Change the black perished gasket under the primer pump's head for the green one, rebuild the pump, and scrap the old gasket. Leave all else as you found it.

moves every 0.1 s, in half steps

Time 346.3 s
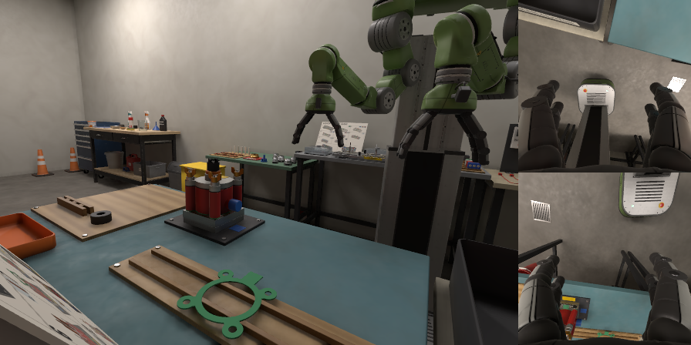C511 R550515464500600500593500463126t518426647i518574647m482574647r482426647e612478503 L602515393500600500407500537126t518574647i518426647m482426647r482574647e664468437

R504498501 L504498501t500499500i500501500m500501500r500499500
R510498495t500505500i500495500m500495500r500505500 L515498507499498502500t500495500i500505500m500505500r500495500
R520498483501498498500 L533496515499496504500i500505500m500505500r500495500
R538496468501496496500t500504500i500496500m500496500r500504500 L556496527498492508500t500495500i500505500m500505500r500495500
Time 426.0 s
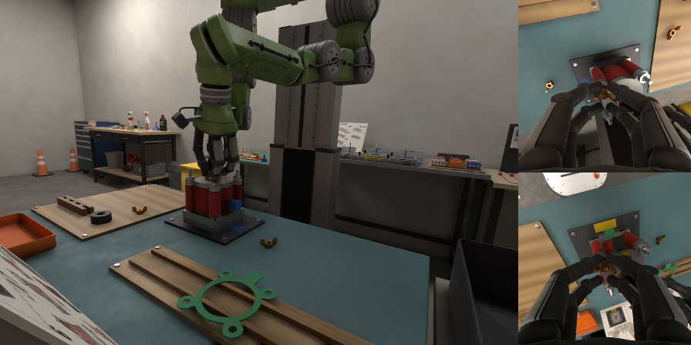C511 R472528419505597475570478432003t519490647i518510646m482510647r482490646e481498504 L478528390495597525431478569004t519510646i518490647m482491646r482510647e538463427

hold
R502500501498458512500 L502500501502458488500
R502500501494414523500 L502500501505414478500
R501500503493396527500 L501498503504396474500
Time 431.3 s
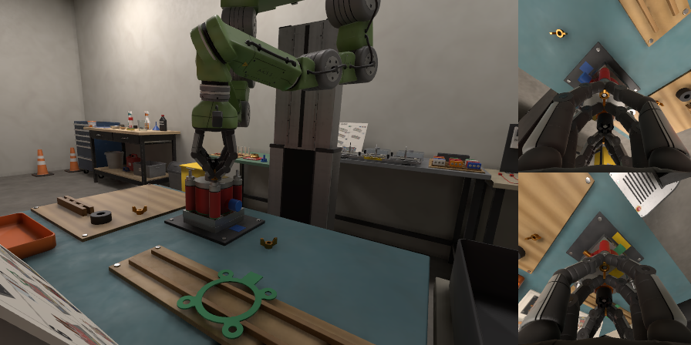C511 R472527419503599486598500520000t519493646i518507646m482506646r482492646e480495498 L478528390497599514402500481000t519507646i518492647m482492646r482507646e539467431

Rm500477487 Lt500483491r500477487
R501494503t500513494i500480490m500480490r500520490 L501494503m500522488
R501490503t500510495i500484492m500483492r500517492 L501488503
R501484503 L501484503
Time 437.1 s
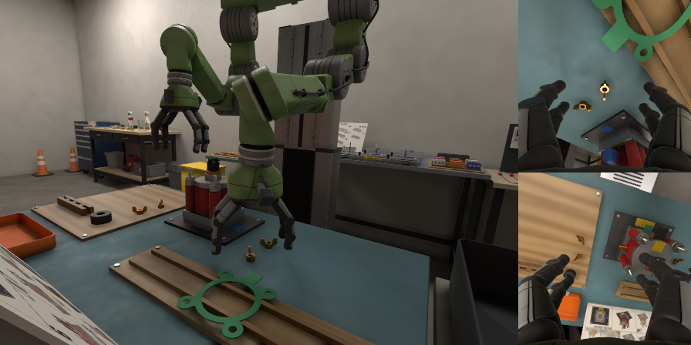C511 R453518417499600495594499466101t519441647i518558647m482558647r482442646e476484488 L500554361497599514402500481113t519565647i518435647m482436647r482564647e542474416

R566492465504520499500e509478473
R569496464503520499500e509482471
R568498466503520499500e512482470
R566500467503520499500e512482470
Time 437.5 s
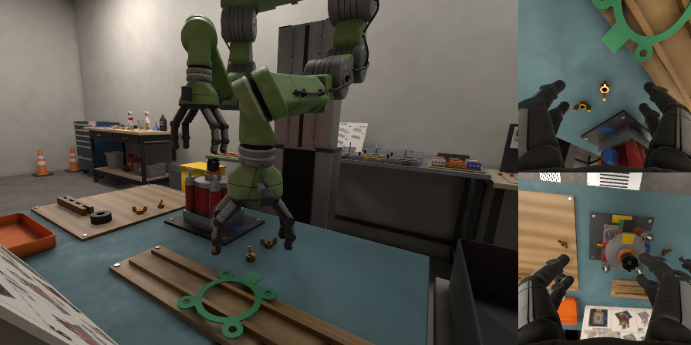C511 R467517409499600499588501453101t519441647i518558647m482558647r482442646e478480482 L500554361497599514402500481114t519565647i518435647m482436647r482564647e542474416

R553498473501516498500e511484474
R538498481501510498500e506488481
R520498492501506498500
hold
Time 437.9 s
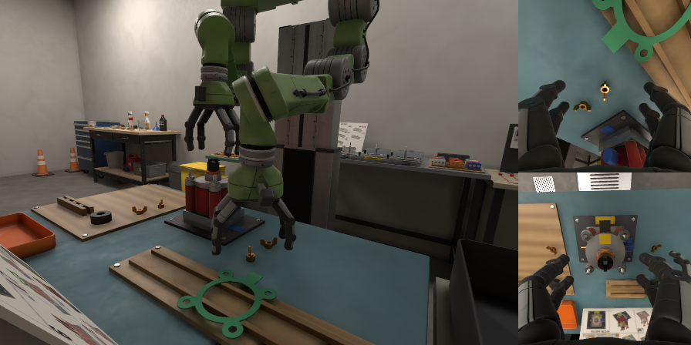C511 R475517404499600501584501445101t519441647i518558647m482558647r482442646e480477478 L500554361497599514402500481114t519565647i518435647m482436647r482564647e542474416

hold
hold
hold
hold
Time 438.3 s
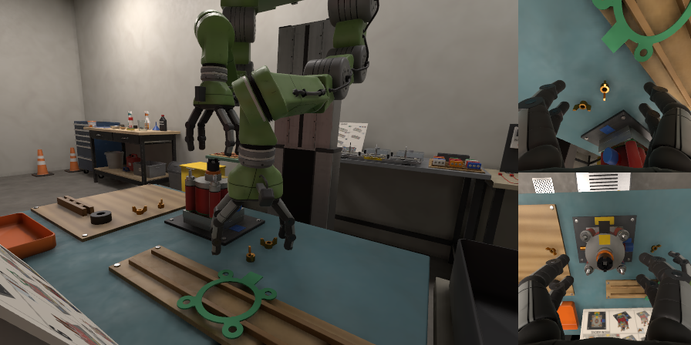C511 R475517404500600501583500445101t519441647i518558647m482558647r482442646e480477478 L500554361497599514402500481114t519565647i518435647m482436647r482564647e542474416

hold
hold
R499518504t500502500m500499500r500502500
R499538504t500507500i500493501m500491501r500509501
R499550502t500502500i500499500m500498500r500502500
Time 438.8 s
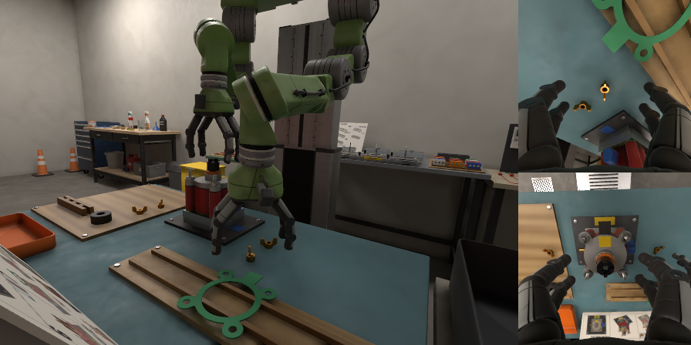C511 R475522405500600501583501445094t519445647i518556647m482554647r482446647e480480478 L500554361497599514402500481114t519565647i518435647m482436647r482564647e542474416

R500554500t500503500i500495500m500494500r500506500
R499554502t500498500i500501499m500502500r500497500
R501550503
R501542503m500503500
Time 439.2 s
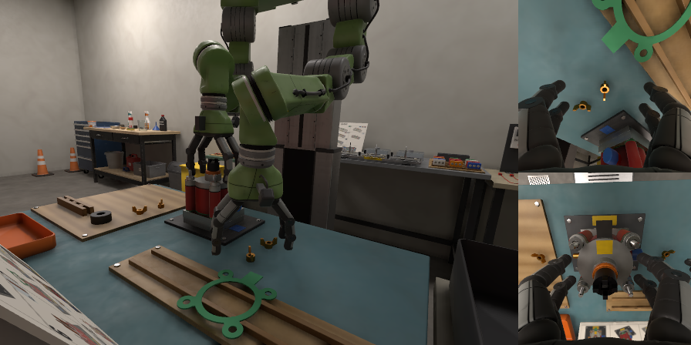C511 R475533404500600501583501445095t519444647i518555647m482555647r482445647e480485480 L500554361497599514402500481114t519565647i518435647m482436647r482564647e542474416

R499534502
R499520504
R501506503498500499500
hold
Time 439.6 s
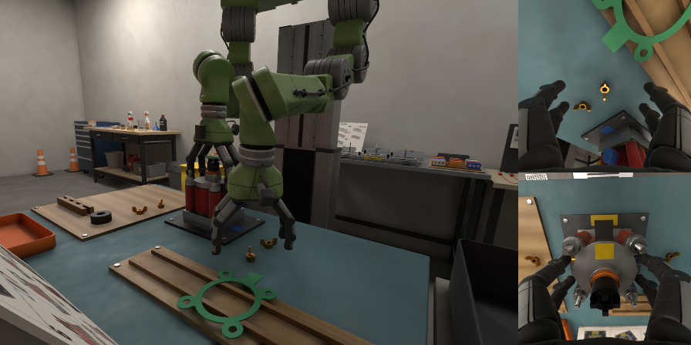C511 R475537404500600500583500445096t519444647i518556647m482556647r482444647e480487480 L500554361497599514402500481114t519565647i518435647m482436647r482564647e542474416

Rt500505500i500497500m500498500r500502500
Rt500507500i500495500m500492500r500507500
Ri500495500m500491500r500510500
Rt500502500i500495500m500496500r500504500
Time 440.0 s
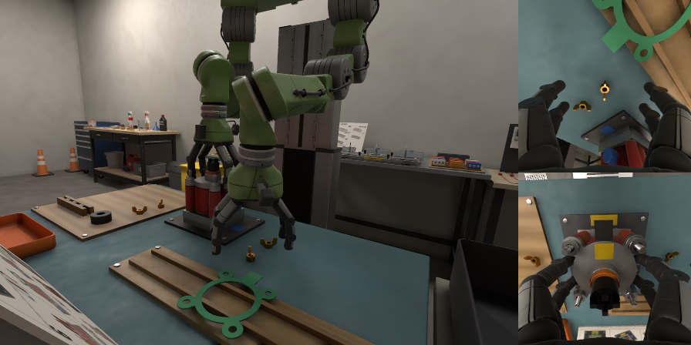C511 R475537404500600500583500445085t519450647i518551647m482549647r482451647e480487480 L500554361497599514402500481114t519565647i518435647m482436647r482564647e542474416

Ri500495500m500496500r500504500
Rt500501500i500495500
Rt500502500i500499500
Rt500504500i500501500m500501500r500499500
Rt500506500i500490500m500490500r500509500
Rt500513499i500478498m500479498r500521498
Rt500519498i500470496m500470496r500528496
